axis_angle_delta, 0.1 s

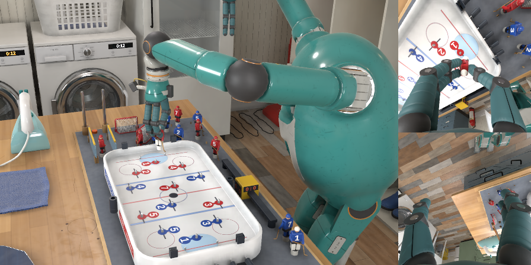R 310 -309 313, 1 0 -100, 0 100 0, 126, tips 0 -75 146, 12 74 147, -12 74 147. L 524 182 143, 1 3 -100, -42 -91 -3, 9, tips 0 13 145, 12 -13 147, -12 -13 147. Base. Camera 441 1407 718, -2 -90 -43, -100 2 1

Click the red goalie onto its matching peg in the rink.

right position: 0.0 0.0 0.0
left position: 1.2 1.0 -1.2; rotation: 0.20 0.00 0.98 2.5; gripper: 0.0; thumb: 0.0 -1.0 -0.4; index: 0.0 0.8 -0.3; middle: 0.0 0.8 -0.3
